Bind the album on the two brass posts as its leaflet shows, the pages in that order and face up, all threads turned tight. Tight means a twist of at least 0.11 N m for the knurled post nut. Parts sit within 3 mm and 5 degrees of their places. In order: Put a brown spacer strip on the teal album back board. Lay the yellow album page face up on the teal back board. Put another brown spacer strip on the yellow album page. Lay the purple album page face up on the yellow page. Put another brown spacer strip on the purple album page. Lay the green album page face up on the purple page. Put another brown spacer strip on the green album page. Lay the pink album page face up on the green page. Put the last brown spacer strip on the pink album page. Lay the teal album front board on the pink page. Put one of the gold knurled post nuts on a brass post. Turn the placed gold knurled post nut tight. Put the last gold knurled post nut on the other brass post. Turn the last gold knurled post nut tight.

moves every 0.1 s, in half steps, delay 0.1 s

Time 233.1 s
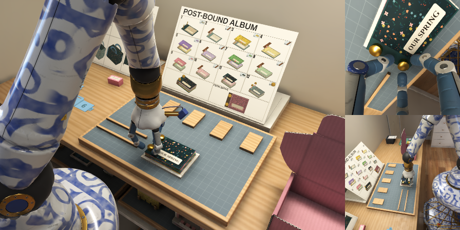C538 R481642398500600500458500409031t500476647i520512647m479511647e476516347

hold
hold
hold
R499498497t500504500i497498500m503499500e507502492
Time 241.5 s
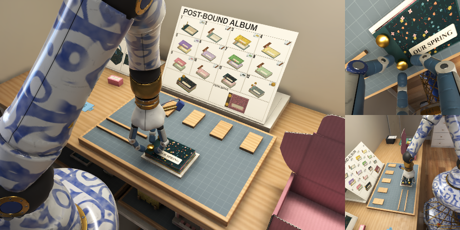C538 R481642398500600500488500401031t500476646i521512647m480511647e481518343

R497500501500510500500t500504500i495497500m505498500e514506496
R497500501500530500500t500504500e505504498
R500500500500556500500t500504500i495497500m504497500
R500500500500584500500t500504500i495497500m504497500
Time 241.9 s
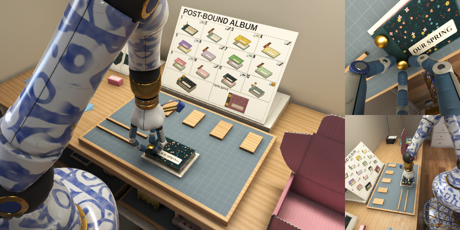C538 R481642398500600500477500403023t500480646i517510647m483510647e482519343

R500500500500606500500t500504500i495497500m504497500
R499500502500616500500t500504500i499500499m505497500e460484526
R499500502500618500500t500502499i495498498m503498498
R500498500500618500500t500505497i490495495m507496496
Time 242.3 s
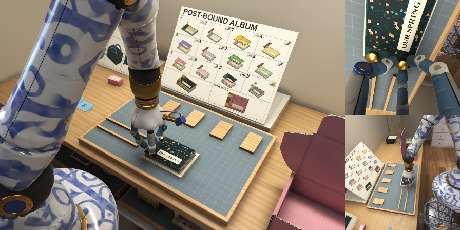C538 R481642398500600500419500442017t500483647i515508648m487508647e476516347

R500500500500616500500t500509495i485493492m511493493
R500500500500616500500t500510495i485493492
R500498500500616500500
R500498500500618500500
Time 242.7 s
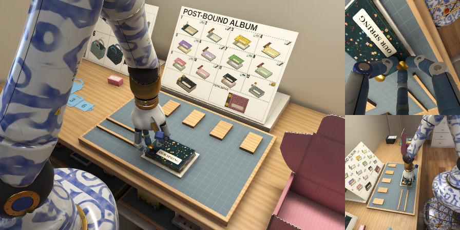C538 R481643398500600500403500524015t500484646i514507647m487507646e469514351

R500498500500616500500m512493493
R500498500500616500500
R500498500500616500500
R500498500502618501500
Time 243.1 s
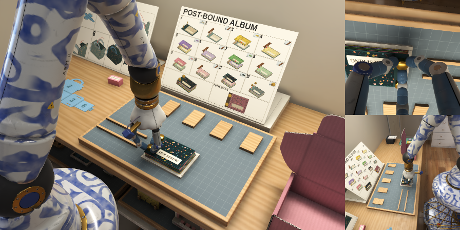C538 R481643398500600500456500590015t500484646i514507647m487507646e463513354

R498498499502618501500
R498498499500616500500
R498500499499618502500
R498500499500616500500
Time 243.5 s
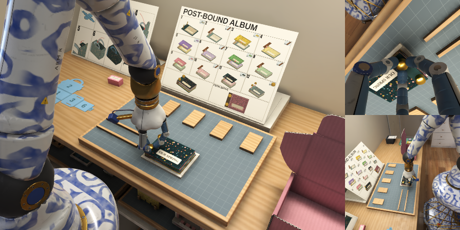C538 R481643398500600500541500591015t500484646i513507647m487507647e458513357

R498498499500618500500
R498498499500616500500
R498500499500616500500
R498500499500618500500
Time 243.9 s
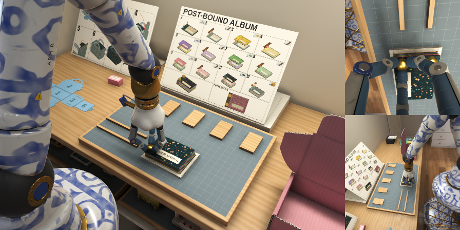C538 R481643398500600500596500528015t500484646i513507647m487508647e453513360

R498498499500618500500
R499498497500618500500
R497500496500618500500
R497500496500616500500
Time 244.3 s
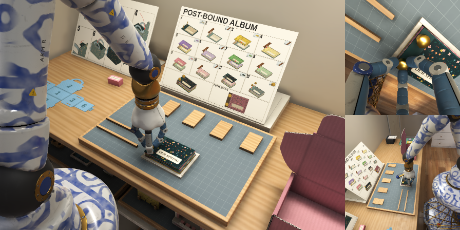C538 R481643398500600500583500444015t500484646i514507647m487508646e448514364

R497500496500616500500
R497500496500616500500
R497500496500616500500
R497500496500616500500
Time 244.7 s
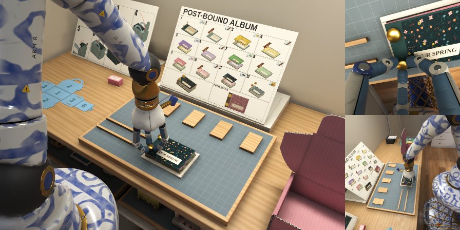C538 R481643397499600500512500401015t500484646i514507647m488507646e443515367

R498500495500618500500
R498500495498618499500
R500500496497610501500i487494493m511493494e446528539
R499500497499568502500
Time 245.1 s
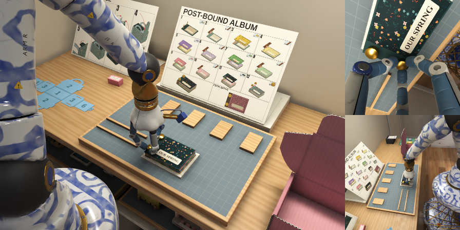C538 R481643397500600500431500427015t500483646i513506647m487507646e435517371

R498500499500524500500e478512515
hold
hold
R500498496t500507497i491495495m509495495
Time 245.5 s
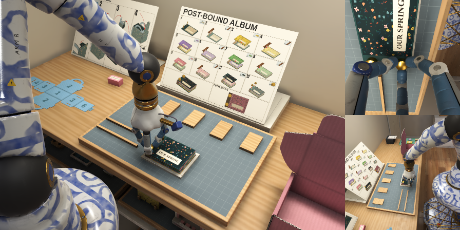C538 R481643397500600500413500452015t500483646i513507647m487506646e429521375

R500496496500494500500t500502499i497498499m503498499e491504504
R500496496498468499500t500499500i501500500m499500500e492502502
R499498497498438499500t500499500i501501500m499501500
R499498497499410502500t500499500i502501500m499502500
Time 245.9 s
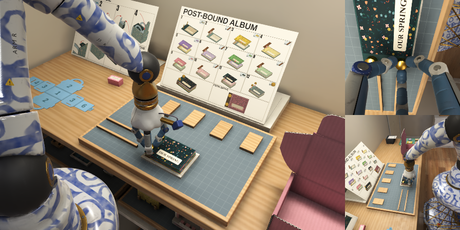C538 R481642397500600500421500439018t500481647i514507647m485506647e429520375

R501500498499392502500t500499499i503502500m498502500
R502500501500384500500t500496499i506504500m494504500
R501500503500382500500t500495500
R501498503500384500500t500497500
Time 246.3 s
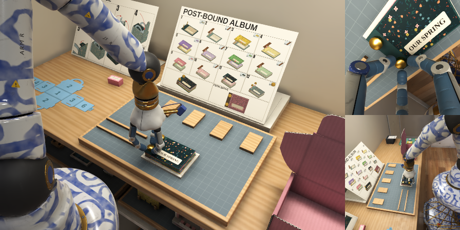C538 R481642397500600500478500402023t500478646i517509647m483509647e435517371

R501498503500382500500t500500501
R501498503500384500500t500501500
R501500503500384500500m500501500
R500500500500384500500
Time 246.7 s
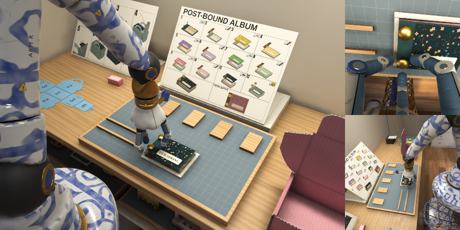C538 R481642397500600500560500420031t500476647i520511647m479511647e442515367

R500500500500384500500
R499498502500384500500
R501500503500384500500
R502500501500386500500
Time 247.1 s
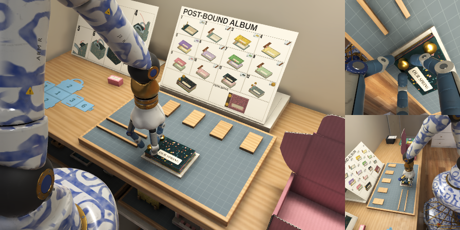C538 R481642398500600500600500495031t500476646i520511647m480512647e448513363

R502500501499384502500
R500498500499384502500
R500500500500382500500
R500500500500384500500
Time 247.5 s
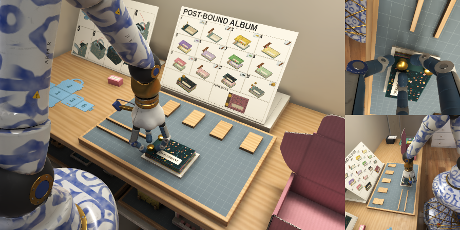C538 R481642398500600500569500572031t500476646i520511647m480512647e453513360

R500500500500386500500
R500500500500384500500
R500500500500384500500
R500500500500384500500
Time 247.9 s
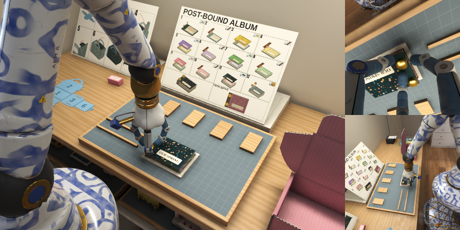C538 R481642398500600500489500599031t500476646i520511647m480512647e458513357

R500500500498384499500
R498500499498386499500
R500500500500384500500
R500498500500384500500
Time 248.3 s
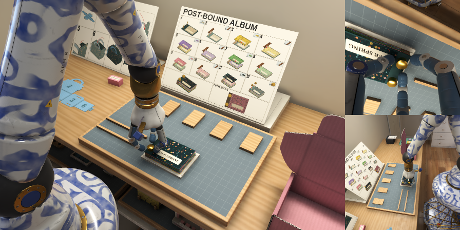C538 R481642398500600500418500557031t500476646i520511647m480512647e463513354

R500498500500384500500
R498500499500384500500
R501502498500384500500
R500500500500384500500
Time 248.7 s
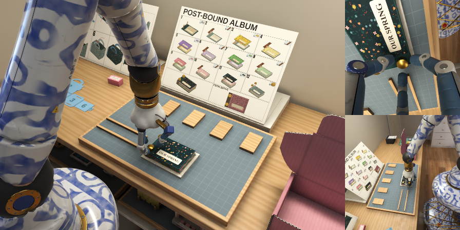C538 R481642398500600500404500473031t500476646i520511647m480512647e469514351

R500500500500386500500
R498502499500384500500
R499502497500390500500e554524469
R500500500500432500500
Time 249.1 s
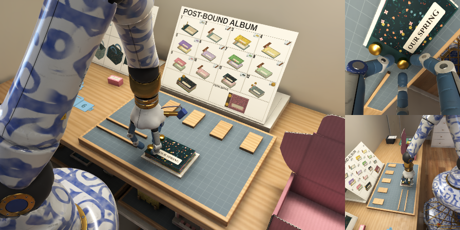C538 R481642398500600500458500409031t500476646i520511647m480512647e476516347

hold
R499500502502498501500
hold
hold
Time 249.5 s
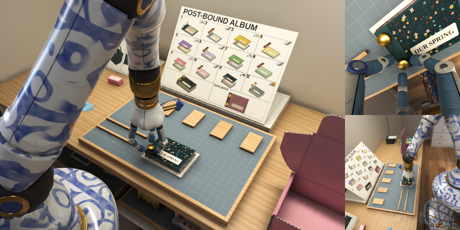C538 R481642398500600500487500401031t500476646i520511647m480512647e481519344

R501502498500502500500t500502500i497499500m503498500e509504496
R502502497500508500500t500504500i495498500m505497500e513508493
R504500497499530502500t500504500i495497500e506504497
R501500498499556502500t500504501i495497500m505497500
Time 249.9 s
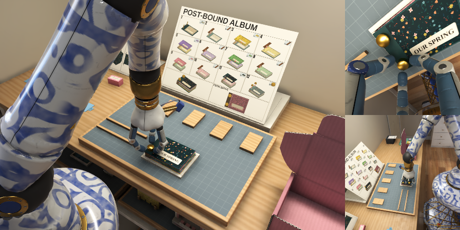C538 R481643398500600500484500401026t500478646i518510647m482511647e483519343

R500500500500584500500t500504501i495497500m505497500
R500500500498606499500t500505500i495497500m505497500
R499498502500614500500i499499499m500499499
R501498503500616500500t500505498i494497497m505496497
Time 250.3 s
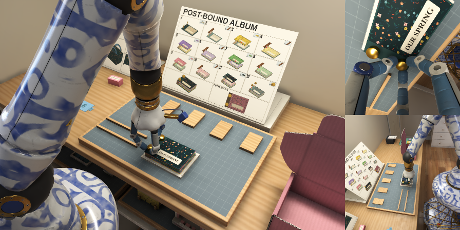C538 R481643397500600500433500426017t500482648i514507648m486509648e479517345

R502500501500616500500t500508496i489495494m510492494
R500500500500618500500t500511494i485493492m514490492
R500498500500616500500t500510495m513491492
R500498500500614500500
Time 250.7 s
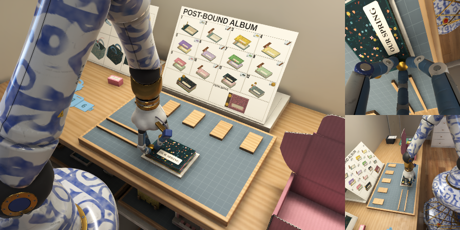C538 R481643398500600500400500504015t500484647i513507647m487509647e472515349

R500498500500616500500m512491493
R500498500499618502500
R501500498499616502500
R500500500500618500500
